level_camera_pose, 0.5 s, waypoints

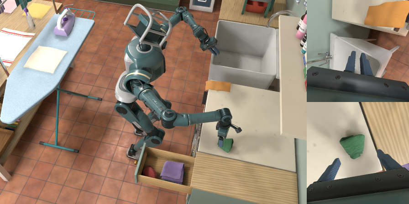R 419 1510 913, 14 99 -8, -41 -1 -91, 100. L 444 1428 1542, 67 72 -19, -69 70 19, 14. Base. Camera 2458, 0 79 61, 100 0 0
R605878478514599492459499409100 L611857635567572481431570519014 B500500500

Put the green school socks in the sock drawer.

R610888478515598491458498409100
